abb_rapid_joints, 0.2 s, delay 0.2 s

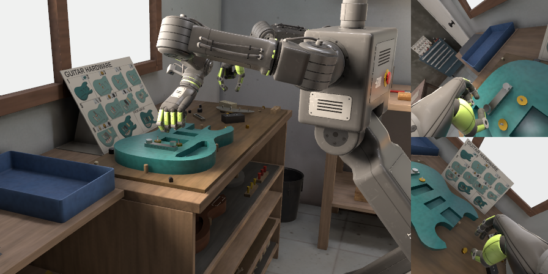R joints 88 56 -80 119 65 -72 49, 483 -177 185, 0 0 -100, 96 28 0, 27, tips 15 26 124, 24 68 125, 6 68 125, -10 40 66, -21 39 60. L joints 103 28 -114 103 82 -104 155, 461 200 110, 0 0 -100, -11 -99 0, 11, tips 18 -28 106, 18 -66 108, 6 -43 74, -10 -40 66, -21 -39 59. Torso joints 368. Base. Camera -333 1240 496, 52 -80 -29, -84 -55 1
T_ROB_R: MoveAbsJ [87.7,55.8,-80.3,118.7,65.3,-72.1,49.1], vmax, fine, tool0;
T_ROB_R: g_MoveTo 27.4;
T_ROB_R: Set_thumb [14.8,25.7,124.4];
T_ROB_R: Set_index [23.7,68.0,125.0];
T_ROB_R: Set_middle [5.9,68.3,124.9];
T_ROB_R: Set_ring [-9.8,40.4,66.2];
T_ROB_R: Set_little [-21.0,38.7,59.8];
T_ROB_L: MoveAbsJ [103.0,28.0,-114.2,102.7,82.1,-104.0,155.5], vmax, fine, tool0;
T_ROB_L: g_MoveTo 11.4;
T_ROB_L: Set_thumb [17.9,-28.3,106.4];
T_ROB_L: Set_index [17.8,-66.1,108.0];
T_ROB_L: Set_middle [6.3,-43.3,73.9];
T_ROB_L: Set_ring [-9.7,-40.0,66.1];
T_ROB_L: Set_little [-21.2,-39.4,59.3];
Set_torso [367.9];
Set_base [0.0,0.0,0.0];

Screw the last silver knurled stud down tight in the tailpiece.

T_ROB_R: g_MoveTo 27.5;
T_ROB_R: Set_thumb [15.0,25.8,124.4];
T_ROB_R: Set_index [23.7,68.4,125.0];
T_ROB_R: Set_ring [-9.9,40.2,65.4];
T_ROB_R: Set_little [-20.7,38.6,59.8];
T_ROB_L: MoveAbsJ [103.6,25.8,-117.9,100.2,86.2,-101.6,160.5], vmax, fine, tool0;
T_ROB_L: g_MoveTo 11.5;
T_ROB_L: Set_thumb [18.2,-28.2,106.6];
T_ROB_L: Set_index [17.7,-66.3,107.9];
T_ROB_L: Set_middle [6.3,-43.4,73.8];
T_ROB_L: Set_ring [-9.7,-39.8,65.6];
T_ROB_L: Set_little [-21.0,-39.3,59.3];
